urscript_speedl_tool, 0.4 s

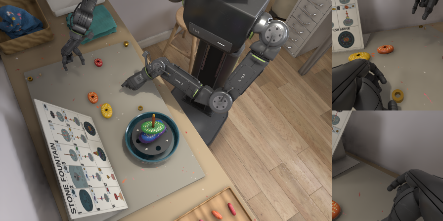R -333 944 719, 16 90 -40, -85 -8 -52, 43, tips 12 1 105, 13 77 106, 5 37 62, -8 34 55, -18 33 50. L -102 1032 706, -37 85 39, 73 0 69, 21, tips 13 -16 91, 14 -62 91, 5 -36 62, -8 -34 55, -18 -33 50. Base. Camera 1068, 6 88 48, 100 -7 0

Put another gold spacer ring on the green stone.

speedl(in_tool([0.000, 0.000, 0.000, 0.00, 0.00, 0.00]), a=5) # right
rq_move(118) # right
set_thumb([0.000, 0.000, 0.000]) # right
set_index([0.000, 0.000, 0.000]) # right
set_middle([0.000, 0.000, 0.000]) # right
set_ring([0.000, 0.000, 0.000]) # right
set_little([0.000, 0.000, 0.000]) # right
speedl(in_tool([0.002, -0.001, 0.051, 0.00, 0.00, -0.02]), a=5) # left
rq_move(209) # left
set_thumb([0.002, -0.013, 0.000]) # left
set_index([0.002, 0.011, 0.001]) # left
set_middle([0.000, 0.000, 0.000]) # left
set_ring([0.000, 0.000, 0.000]) # left
set_little([0.000, 0.000, 0.000]) # left
set_base([0.000, 0.000, 0.000])
